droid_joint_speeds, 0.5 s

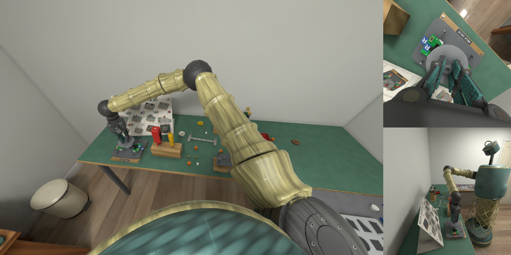R joints 103 9 63 83 -72 -68 75, 782 129 116, -1 -1 -100, 14 99 -1, 18. Torso joints 673. Base. Head -24 44. Camera 125 -34 726, 66 -30 -69, -41 -91 0

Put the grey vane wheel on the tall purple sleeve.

[0.00, 0.00, 0.00, 0.00, 0.00, 0.00, 0.00, 1.00, 0.000, 0.000, 0.000, 0.000, 0.00, 0.00]
